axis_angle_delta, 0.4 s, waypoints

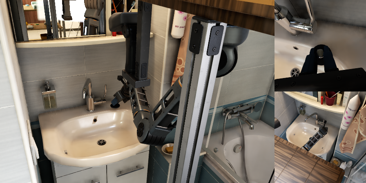R 938 70 877, 59 26 -76, 40 -92 0, 20. Camera -194 511 1564, 79 -41 -45, -44 -90 4

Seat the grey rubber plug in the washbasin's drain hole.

position: -7.4 2.6 -4.8; rotation: 0.04 0.01 1.00 6.0; gripper: 0.0
